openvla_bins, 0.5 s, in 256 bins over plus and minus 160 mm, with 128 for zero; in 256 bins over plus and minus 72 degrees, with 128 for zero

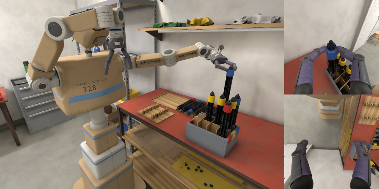R -113 -128 781, 4 92 39, 74 -28 61, 126, tips 0 -74 146, 0 74 147. L 469 -135 840, 14 61 -78, -99 8 -11, 25, tips 0 21 145, 0 -21 146. Base. Camera 1447, -4 -92 -39

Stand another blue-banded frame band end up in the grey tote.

128 128 128 128 128 128 255 128 128 128 128 128 128 124 130 121 128 131 129 22 128 128 128 128 128 128 128 128 128
